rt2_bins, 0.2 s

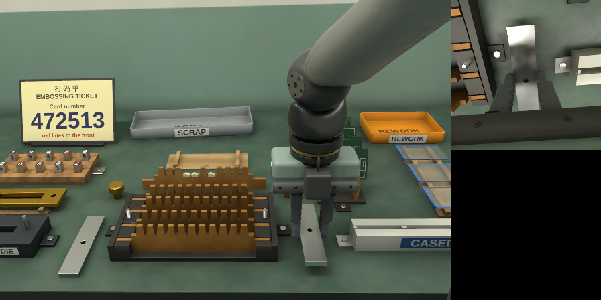R 323 172 833, 0 0 -100, 0 -100 0, 28. Camera -205 260 1239, 88 5 -47, 4 -100 -3

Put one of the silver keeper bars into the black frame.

0 132 135 152 128 128 128 254
